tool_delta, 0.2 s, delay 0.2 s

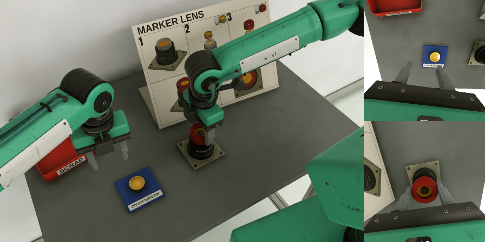R 38 674 536, 0 100 1, 50 0 -87, 57. L -175 612 414, 0 100 1, 93 0 38, 58. Camera 757, -2 76 65, 100 2 0

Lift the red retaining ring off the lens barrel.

R498499497500499389490 L499500500
